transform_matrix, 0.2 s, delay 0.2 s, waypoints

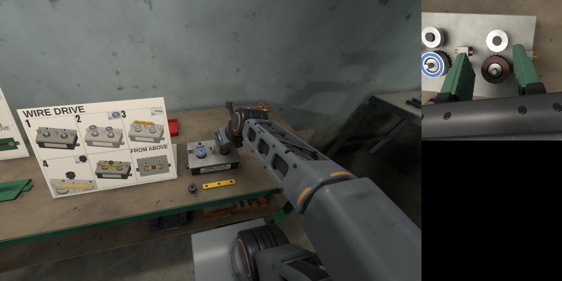R 392 21 117, 56 12 -82, 20 -98 -1, 48. Base. Camera 21 150 483, 71 -14 -69, -20 -98 0
matrix: 0.803 0.199 0.562 0.392 0.158 -0.980 0.121 0.021 0.575 -0.008 -0.818 0.117; gripper: 0.048
base: 0.000 0.000 0.000

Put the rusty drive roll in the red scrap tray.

matrix: 0.794 0.209 0.570 0.392 0.163 -0.978 0.132 0.021 0.585 -0.012 -0.811 0.091
base: 0.000 0.000 0.001
